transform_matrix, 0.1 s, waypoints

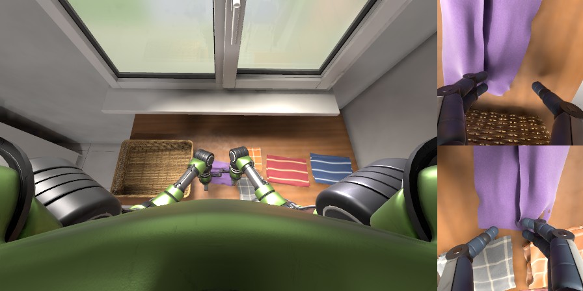R 276 -82 37, 7 7 -100, 100 -1 7, 39, tips 0 -28 145, 12 28 146, -12 27 146. L 252 69 42, 4 0 -100, -100 0 -4, 74, tips 0 46 146, 12 -45 147, -12 -45 147. Base. Head 0 69. Camera 88 0 1016, 36 0 -93, 0 -100 0
right matrix: 0.005 0.997 0.072 0.276 0.998 -0.010 0.068 -0.082 0.069 0.071 -0.995 0.037; gripper: 0.039; thumb: 0.000 -0.028 0.145; index: 0.012 0.028 0.146; middle: -0.012 0.027 0.146
left matrix: -0.001 -0.999 0.040 0.252 -1.000 0.001 0.003 0.069 -0.003 -0.040 -0.999 0.042; gripper: 0.074; thumb: 0.000 0.046 0.146; index: 0.012 -0.045 0.147; middle: -0.012 -0.045 0.147
base: 0.000 0.000 0.000
head: -0.001 1.200

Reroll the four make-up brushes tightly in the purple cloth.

right matrix: 0.052 0.998 0.047 0.268 0.995 -0.055 0.081 -0.078 0.083 0.043 -0.996 0.040; gripper: 0.038; thumb: 0.000 -0.027 0.145; index: 0.012 0.026 0.147
left matrix: -0.040 -0.998 0.038 0.253 -0.999 0.039 -0.025 0.073 0.024 -0.039 -0.999 0.046; gripper: 0.037; thumb: 0.000 0.026 0.146; index: 0.012 -0.025 0.147; middle: -0.012 -0.026 0.147
head: -0.010 1.196
